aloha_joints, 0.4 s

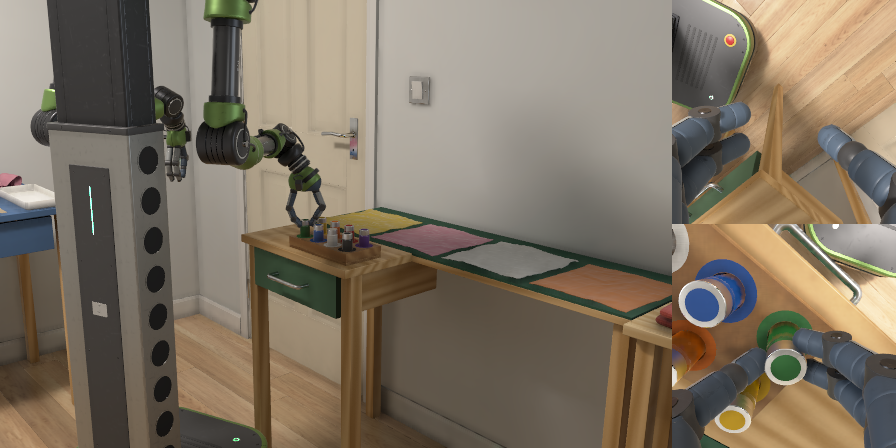R joints -11 -17 107 -40 -84 -101, 367 -238 856, -3 -2 -100, -40 92 0, 17, tips 0 -19 145, 12 15 147, -12 17 146. L joints -12 -25 129 -21 -70 -147, 360 200 953, 0 0 -100, 94 34 0, 45, tips 0 32 146, 12 -30 147, -12 -30 147. Torso joints 744. Base. Camera -1338 -1252 1337, 86 46 -24, 47 -88 0
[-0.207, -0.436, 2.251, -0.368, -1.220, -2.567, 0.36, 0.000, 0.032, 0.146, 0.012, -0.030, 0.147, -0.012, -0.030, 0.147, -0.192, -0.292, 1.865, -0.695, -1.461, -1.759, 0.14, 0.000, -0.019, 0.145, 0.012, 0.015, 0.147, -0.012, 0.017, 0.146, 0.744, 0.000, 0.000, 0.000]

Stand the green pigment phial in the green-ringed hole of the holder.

[-0.207, -0.435, 2.251, -0.369, -1.221, -2.567, 0.36, 0.000, 0.032, 0.146, 0.012, -0.031, 0.147, -0.012, -0.031, 0.147, -0.189, -0.292, 1.857, -0.695, -1.454, -1.757, 0.02, 0.000, -0.008, 0.141, 0.012, 0.006, 0.143, -0.012, 0.008, 0.142, 0.744, 0.000, 0.000, 0.000]
